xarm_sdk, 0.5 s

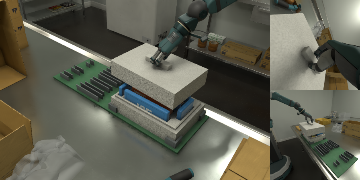R 482 622 237, 40 -4 -92, 10 99 0, 22, tips 15 27 124, 20 64 126, 4 65 125. Base. Camera 43 1378 745, 47 -64 -60, -80 -61 2
arm.set_servo_cartesian([481.9, 621.6, 237.2, 179.8, 23.5, 174.1])
arm.set_gripper_position(199)
arm.move_thumb(14.6, 27.3, 124.0)
arm.move_index(20.1, 64.4, 125.6)
arm.move_middle(4.0, 65.0, 124.9)
base.move(0.0, 0.0, 0.0)

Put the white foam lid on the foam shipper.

arm.set_servo_cartesian([445.6, 664.0, 236.7, 179.3, 23.6, 177.6])
arm.set_gripper_position(66)
arm.move_thumb(16.2, 48.3, 117.2)
arm.move_index(19.9, 49.6, 120.7)
arm.move_middle(4.3, 58.4, 122.3)
